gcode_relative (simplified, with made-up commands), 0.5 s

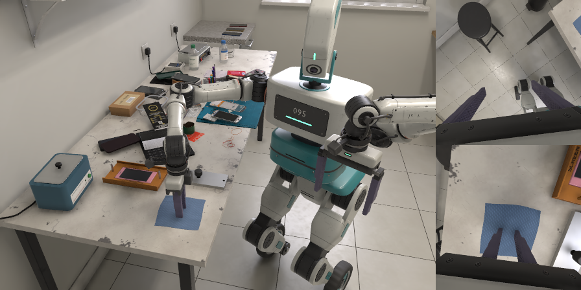R 539 -183 13, 0 0 -100, -82 -57 0, 34. L 350 267 210, 0 0 -100, 0 -100 0, 128. Base. Camera 1107 525 854, -61 -57 -54, -68 73 -1

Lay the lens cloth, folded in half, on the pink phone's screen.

T1 G91 G1 X0.0 Y0.0 Z0.0 A0.0 B0.0 C0.0 S8.2
